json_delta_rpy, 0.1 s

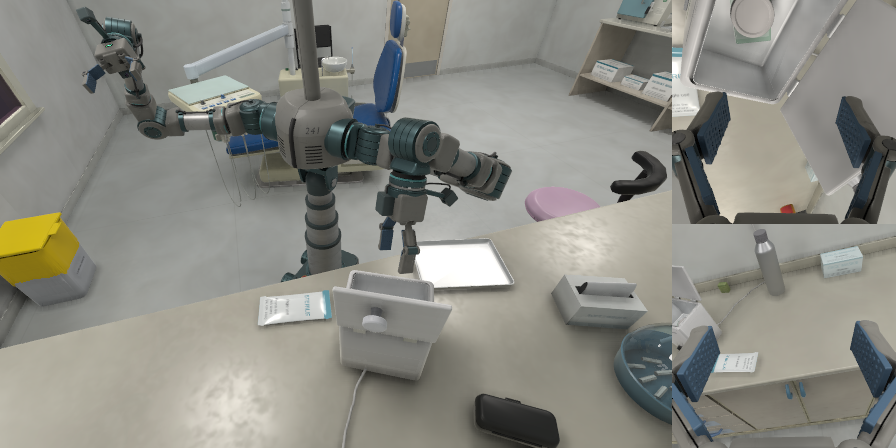R 450 -242 539, 69 67 -27, 65 -74 -17, 96. L 446 461 316, 35 8 -93, 66 68 30, 80. Base. Camera 851 576 773, -64 -38 -67, -49 87 -3

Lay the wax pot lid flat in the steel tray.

{"left": {"position": {"x": -0.2, "y": 0.2, "z": -6.6}, "rotation": {"roll": 1.5, "pitch": 3.3, "yaw": -8.7}}}
